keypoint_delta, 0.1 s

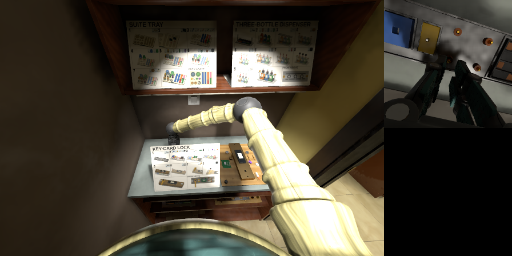R -129 792 643, 0 100 0, 100 0 4, 17. Base. Camera 846, 0 65 76, 100 0 0

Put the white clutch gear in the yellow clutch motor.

R526464504480501500520500501 B500500500
